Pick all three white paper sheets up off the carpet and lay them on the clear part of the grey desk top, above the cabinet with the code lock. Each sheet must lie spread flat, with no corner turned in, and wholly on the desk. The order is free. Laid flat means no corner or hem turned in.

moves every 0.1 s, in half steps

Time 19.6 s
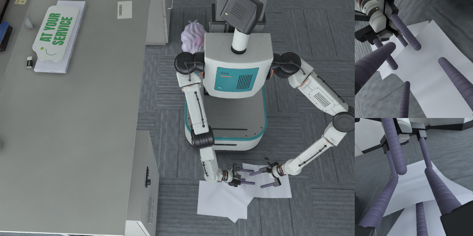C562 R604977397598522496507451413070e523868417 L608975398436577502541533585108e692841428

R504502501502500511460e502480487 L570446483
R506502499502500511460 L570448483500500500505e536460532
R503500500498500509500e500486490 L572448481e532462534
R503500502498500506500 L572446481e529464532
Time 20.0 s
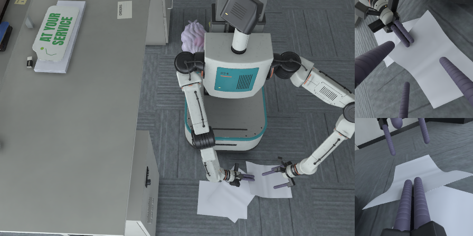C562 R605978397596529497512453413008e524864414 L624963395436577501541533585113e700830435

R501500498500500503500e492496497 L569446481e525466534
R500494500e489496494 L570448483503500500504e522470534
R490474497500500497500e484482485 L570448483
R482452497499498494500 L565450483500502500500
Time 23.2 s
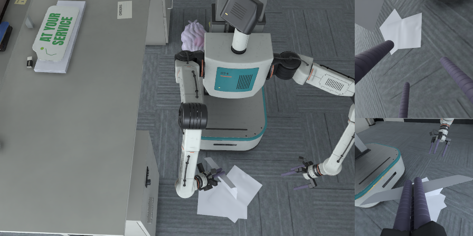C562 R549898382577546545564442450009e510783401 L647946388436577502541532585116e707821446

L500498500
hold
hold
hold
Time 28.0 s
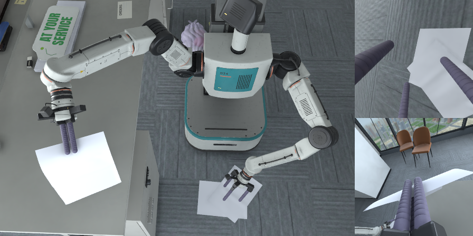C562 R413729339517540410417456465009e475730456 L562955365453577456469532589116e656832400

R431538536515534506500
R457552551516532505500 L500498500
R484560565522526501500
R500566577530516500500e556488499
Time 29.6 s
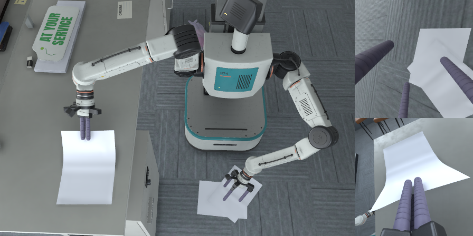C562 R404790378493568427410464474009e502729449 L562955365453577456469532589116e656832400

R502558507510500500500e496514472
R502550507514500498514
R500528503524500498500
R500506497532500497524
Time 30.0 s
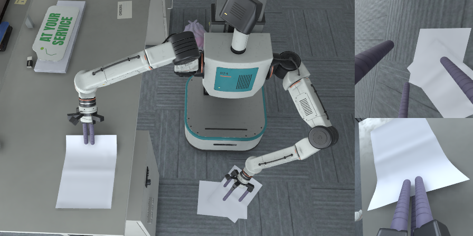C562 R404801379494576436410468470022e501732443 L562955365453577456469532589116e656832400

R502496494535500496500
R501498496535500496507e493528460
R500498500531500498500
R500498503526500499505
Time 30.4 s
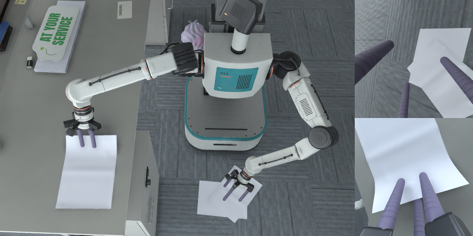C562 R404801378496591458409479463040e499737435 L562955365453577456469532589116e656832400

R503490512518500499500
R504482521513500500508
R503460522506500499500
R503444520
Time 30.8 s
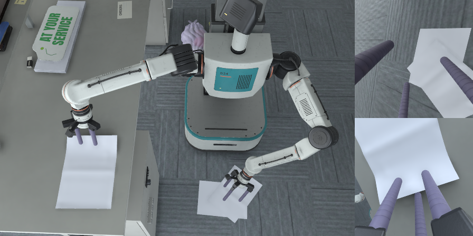C562 R404797381497595468409484461053e499736436 L562955365453577456469532589116e656832400

R502458514500500500500
Re501502496
hold
hold
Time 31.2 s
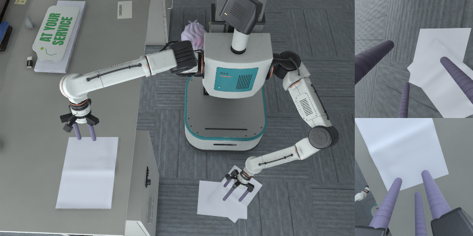C562 R405792383497595468409484461053e498735437 L562955365453577456469532589116e656832400

hold
hold
hold
R503496502
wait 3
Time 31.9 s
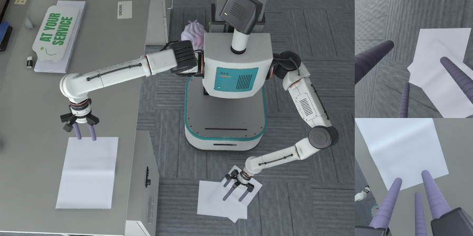C562 R405792383497595468409484461053e499735438 L562955365453577456469532589116e656832400

R540492493498490493506 L499526494500496500500
R579488484495478486513 L496556489500490500500
R596488482495474484500e521484526 L494568491499490502500
R598494483496474482517e517488520 L494566491499490502500
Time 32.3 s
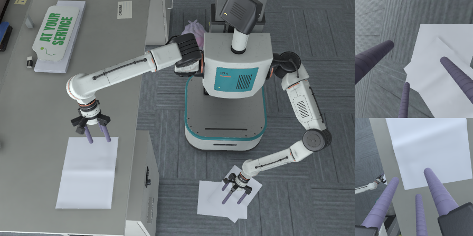C562 R421790379512593466415491448070e502732442 L561967363456577453463532587116e653842401

R599500484498472479500e512488521 L498566493500490500500
R601504485500472477506e506490519 L496562495500492500500
R602512487501472478500e505492514 L498558496
R604518488503470480506e503496510 L498552496500496500500
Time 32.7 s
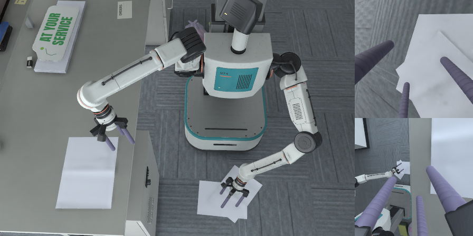C562 R441792376530590469426502433078e506730447 L560980362458577452459532586116e647854405

R600524490506470479500e499498502 L501542498
R599530491508470479505e496502495 L500534500
R599534491510470480500e497506490 L500524500
R596540492509472482505e498508486 L502516501
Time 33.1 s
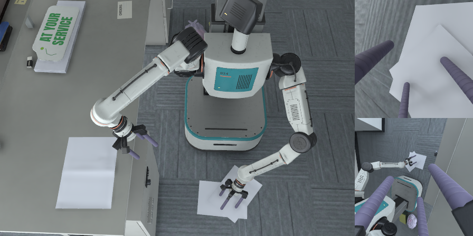C562 R465800373550585486447518417092e507730447 L560989362459577451458532585116e644861408

R594546495509472482500e498510479 L500508500
R590550497510472483505e500516473 L500506500
R585556496509474484500e502520467 L500506503
R582560497511474486503e503522462 L504506505
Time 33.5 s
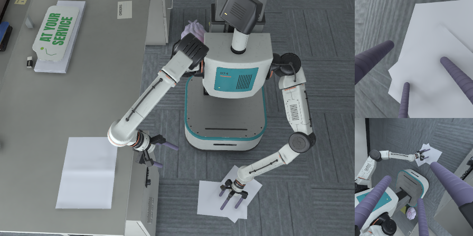C562 R483811372561580501465528411098e508733441 L560990361459577451458532585116e644862409

R581562498511474486500e503526460 L506510509
R580564497508476486504e504530458 L508512516
R576566499508478486500e508532456 L512512521500506500500
R572568501508480489503e509536454 L512514524500512500500
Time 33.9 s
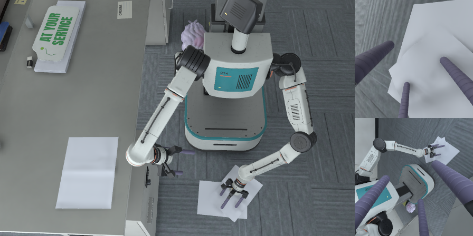C562 R500825372567572520486538408105e509739433 L561990363458576451459533585115e645863410

R570572503507480488500e511540456 L512514527501514498500
R566572505505480486503e513542455 L513514530502516497500
R564574505504484488500e515544456 L514514531502518497500
R561576508502486487500e517546458 L515514534502520497500
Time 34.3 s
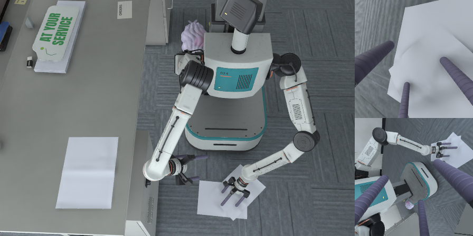C562 R516842372569564533504543410111e513748423 L562990366452576455468533589114e649863411

R559580511501486486500e516548459 L517514538502522497500
R556582512498488486504 L517514540501524498500
R552584514495492486500e495542466 L521514543501526498500
R548584516492496484500 L521514546502528497500
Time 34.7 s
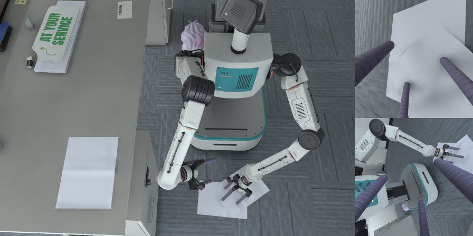C562 R530863375573556539518540410115e514758414 L565990373445576465486533593114e655863413

R544586518488498483500 L521514548502528497500
R540588520486500482500e510554467 L521514548502528497500
R536588522483504482500e510556470 L523514550502528497500
R533592522479508484500e506556472 L523514550501528498500
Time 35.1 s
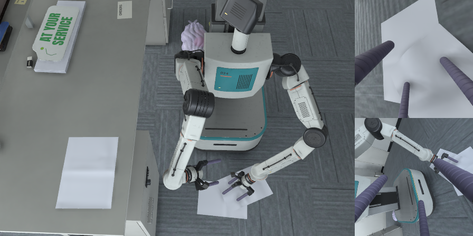C562 R539884380581549532522526406115e515769407 L568990381439576476504533594114e662863417

R529592524476510485500e500558473 L526514549501528498500
R526590525474512485500e496564472 L526514549502528497500
R526590525472512484500e495568474 L524514548502526497500
R525592526472510487500e489574474 L523514547501524498500
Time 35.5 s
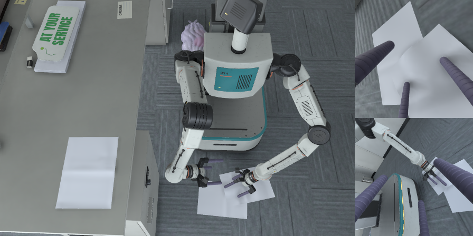C562 R545905385589543516516504401115e514783401 L572990388436576488521533592114e667864421

R525592526470510490500e490580477 L522512544501524498500
R524590525470512490500e492582481 L522512544501522496500
R524590525469510492500e489592484 L520514537501520496500
R522590527468508493500e488598489 L518512533501518498500
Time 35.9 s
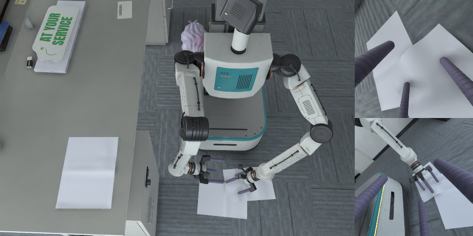C562 R550923390592538502509483402115e512803397 L574990393435576496533533589114e670865423

R521590528469506494500e491600496 L518512533501516498500
R520590527471502496500e492602501 L517514530500514497496
R516588525475498494500e491606508 L513514522500510497500
R514586521479496492500e491610516 L512514517501506498491
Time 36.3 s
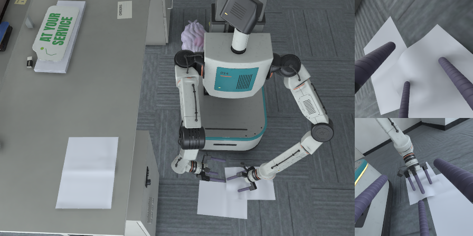C562 R555943396594533493506462408115e509826397 L576990397435576501539533586109e672865425

R508582516486496489500e483606522 L512514511
R506578512491496488500e478602529 L510512507500502497497
R504570508493496490500e480596533 L512514507
R502566507494496488500e480592540 L511514506500502497497
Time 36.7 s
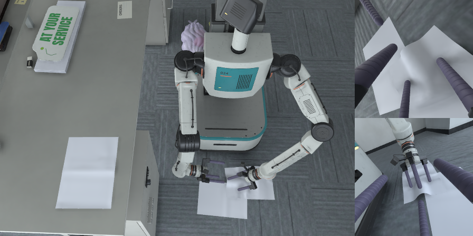C562 R556961399597523494506453412115e505849403 L576990398435576501540533586100e672865426

R499560504496496489500e481586543 L512514504
R500550503497496490500 L510514503
R500528500
hold
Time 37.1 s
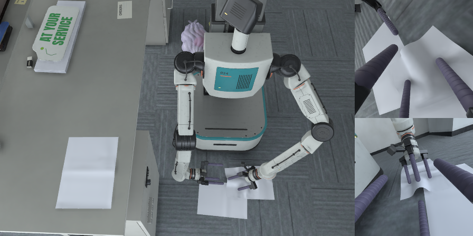C562 R557972400599516497505451413115e501865412 L577990398435576501540533586096e672865426

hold
hold
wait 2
R500500500
R500502497
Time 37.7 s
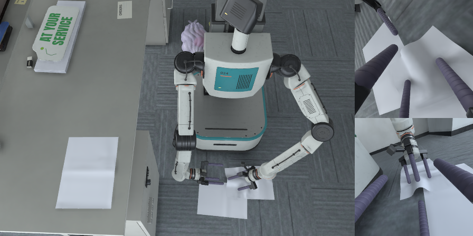C562 R556972400599516496505451413115e501864412 L577990398435576501540533586096e672865426

hold
hold
hold
R518506499
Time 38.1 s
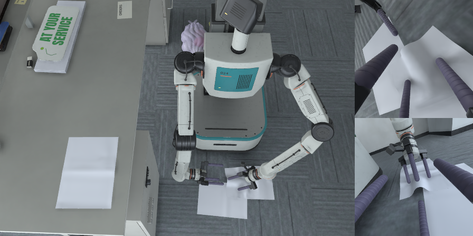C562 R557972399599516496505451413115e501865412 L577990398435576501540533586096e672865426

R537516498
R543518499
R541518498
R542512497500500500500
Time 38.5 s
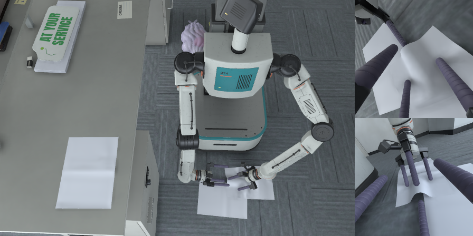C562 R566976399599516497505451413115e505869415 L577990398435576501540533586096e672865426

R546504499e531508508
R547500497
R547500497
R538500499 L509512502
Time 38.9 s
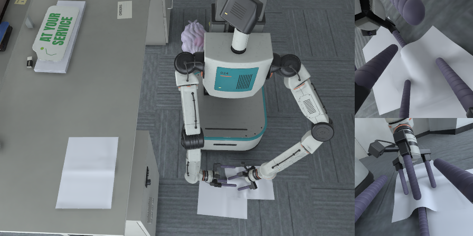C562 R577977398599516497505451413115e511870416 L577990398435576501540533586096e672865426

R532498501 L506504499
R518498499499500502500 L506484499
R507498498499500504466 L508458499501502498510
R503498500500500507500 L521430498500502500500
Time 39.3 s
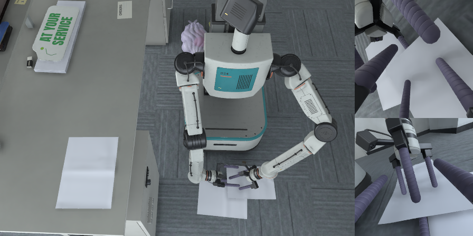C562 R580977398598518497506451413108e514869416 L579984398436577502541532586097e674861423

R504500501501500508460 L538418499500502500512e551430495
R506500502500500510460 L553426492e556440515
R506500499500500510460 L564440488500500500500e557456530
R506502499500500510460e508480489 L571444485
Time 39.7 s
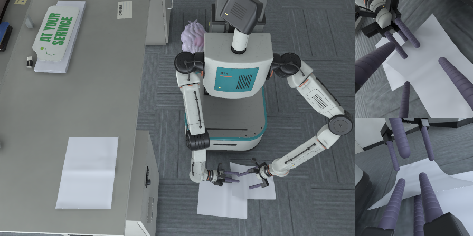C562 R581977398597524497509452413038e517864413 L589971396436577502541532585109e686847425

R504502501502500511462 L571446485500500500504
R503500500500500510500 L571446485
R503500500 L571448485
R502500501500500503500e494496498 L571448485
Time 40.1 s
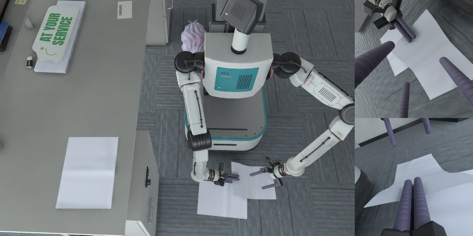C562 R582978398595531497512453413009e519861411 L606959393436577501541533585113e697837434

R500496500500500503500e492492494 L571448485502502501504
R497474498499496502500 L571448485
R492452497498494499500 L564452488
R488438496500492497500 L539468492
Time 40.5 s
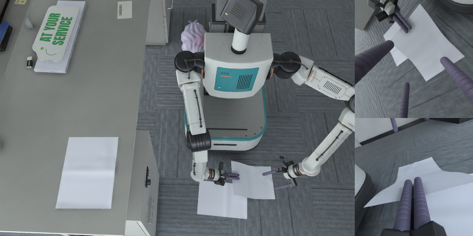C562 R581971398595532499515452413009e518854407 L622947389436576502541532585116e705829444

R485432496500488497500 L511490498
R484426495500486497500e504438475
R482422494499484494500e506438479
R478418493499482494500
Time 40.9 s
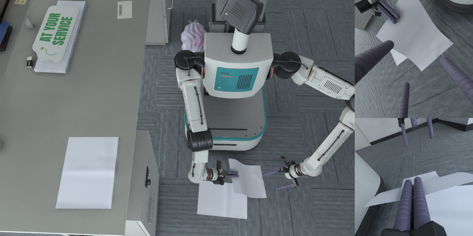C562 R578956396595530507522452415009e518839401 L623946389435576502541532585116e705829444

R473414492499478492500
R468410489497474490500e488440486
R461410488497470490500e488444489 L500498500
R457410488497468490500e487452490
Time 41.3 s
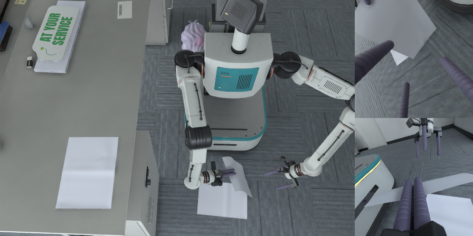C562 R569934394593525527536448423009e516824398 L623946389436576502541532585116e705829444

R455412487499470492500e483452492
R455410484498476496500e485442494
R455408484498482499500e488428499
R456406485496486502500e489422502
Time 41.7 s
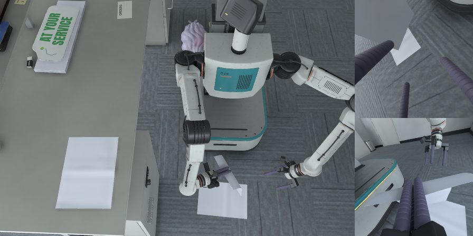C562 R559915390588524541548446431009e514809397 L623946389435576502541532585116e705829444

R456406485496488505500e491420506
R456408485498490506500e494422511
R459408484497492508500e495420516
R460406483494496508500e494416521
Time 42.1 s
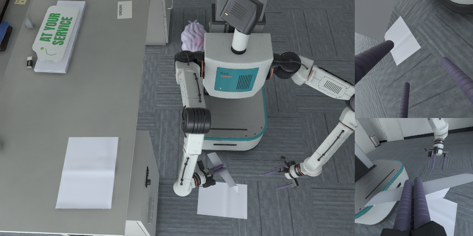C562 R550894386583531546555447436009e513789399 L623947389435576502541532585116e705829444

R459406484494498508500e494418525
R459406484496498509500e494420531
R459406484496498512500e495424534
R459406484494500511500e492428537
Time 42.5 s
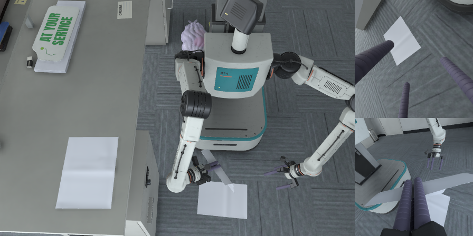C562 R541873383580540544560449438009e512770407 L623946389435576502541532585116e705829444

R464414485496502509500e491438536
R477448490
R491482498
hold
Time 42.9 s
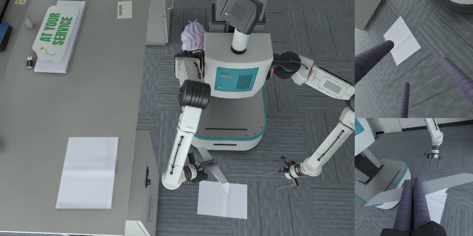C562 R537864381579543543561450438009e511761412 L623947389436576502541532585116e705829444

R499500502500500500500
hold
hold
hold
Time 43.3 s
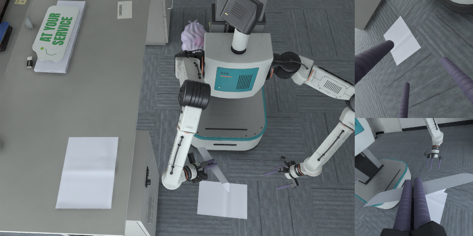C562 R537864381579544543561451438009e511761412 L623946389436576502541532585116e705829444

hold
hold
hold
R481458496498502503500
R461418488497504508500e485448536
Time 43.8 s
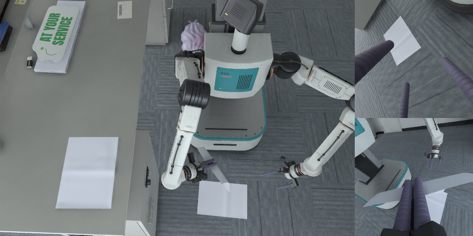C562 R535860380579544543561451438009e510758414 L623947389436576502541532585116e705829444

R454404485497506508500e482446541
R458408483498508506500e472452541
R455406484500510503500e462456541
R454406485500510503500e458460539
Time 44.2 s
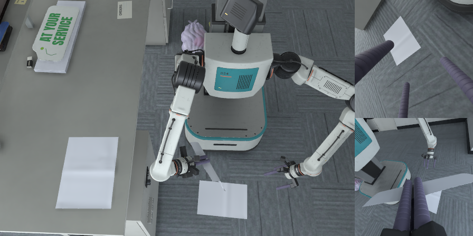C562 R527842377579549537560453436009e505746424 L623947389435576502541532585116e705829444

R454408485502512501500e456464539
R454406485503512500500e451470539 L497498500
R454406485501514498500e447474541 L480498497
R454408485501514498500e446478539 L461498496
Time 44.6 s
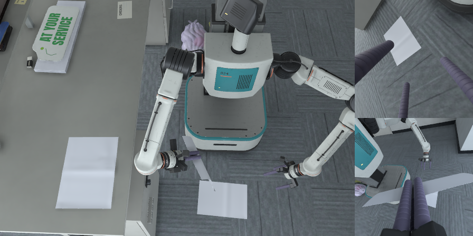C562 R515818373582550529553454429009e495738434 L621946389435576502541532585116e705829443

R451408486502516497500e444482538 L452498494
R451408486504518495500e442486537 L449500492e482510471
R451408486504518495500e444492535 L444500491e478512469
R451408486503518492500e444496535 L440500493e476508465
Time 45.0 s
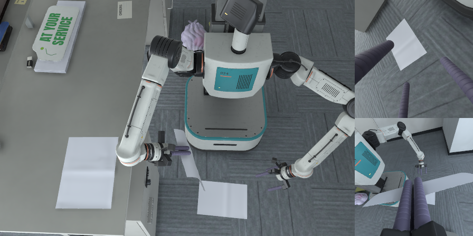C562 R505801370585548520544455422009e483734444 L611947387436576502541532585116e701831437

R449408485502520491500e443498533 L440500493e472506461
R449408485502520491500e447502531 L440500490e468506459
R449408485503520490500e451504529 L436502489e465506456
R449408485503522490500e452506527 L434502491e462506454
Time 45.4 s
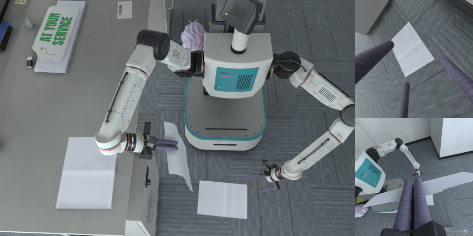C562 R493777366591542506527454415009e471734452 L595948385436576503541532585116e694832427

R446408485503524490500e458508526 L433502490e457506453
R444408485501524488500e463508522 L433504490e455506454
R441412486500524487500e466508519 L433504490e452506454
R440414487501526488500e470508517 L431504489e448506456
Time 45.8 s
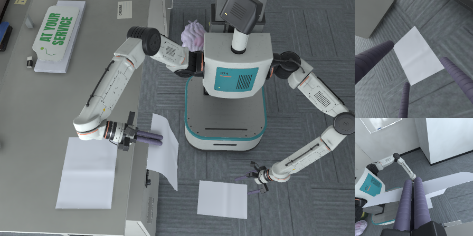C562 R480757362594534490507454411009e462735458 L580949383436576503541532585116e684833417

R436416489500528490500e475508516 L432506491e445506457
R431418489497528490500e479508514 L432506491e444506458
R427424491499528492500e480508510 L434504488e443506463
R423428493499530492500e484506508 L436506489e441506466
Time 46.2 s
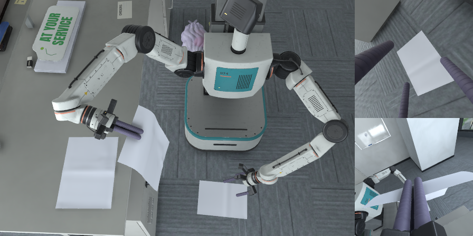C562 R464740359591527470484455412009e457736461 L565950380436576503541532585116e671834408

R418434496498532493500 L437508491e441506469
R414438498498534496500 L439506492e443508473
R408446499497534498500 L442506491e445510477
R406454502497536498500 L444506491e447510481
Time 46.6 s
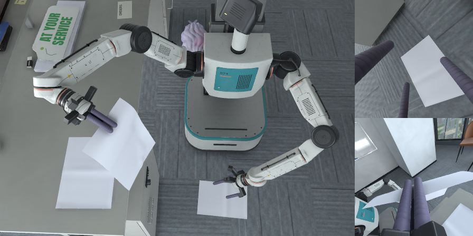C562 R446728358583524450464455418009e454738464 L552952378436577503542532585116e658836402

R402464504498536499500 L446506492e448512483
R400470507499536502500 L448506493e452510487
R397484508500536503500 L452508494e451512489
R398492513501536506500 L459506494e460512493
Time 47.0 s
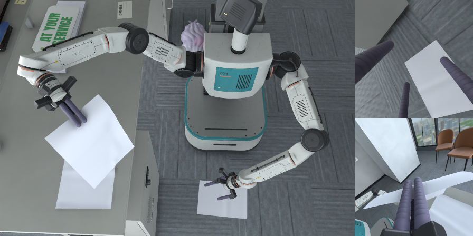C562 R420720360564524427441454433009e451739465 L539954376436577503541532585116e647838398

R397500518501536506500 L475502496e480506497
R396506519504536505500 Le493504500
R396512519505536506500
R396516522505536506500
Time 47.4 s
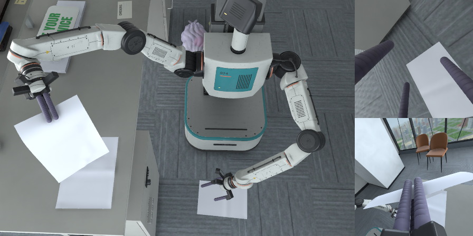C562 R397722364542528413427453450009e448741467 L536955376436577502541532585116e644839398

R396516525505536506500
R396518525506536505500
R398520526509536504500
R398522529509534504500
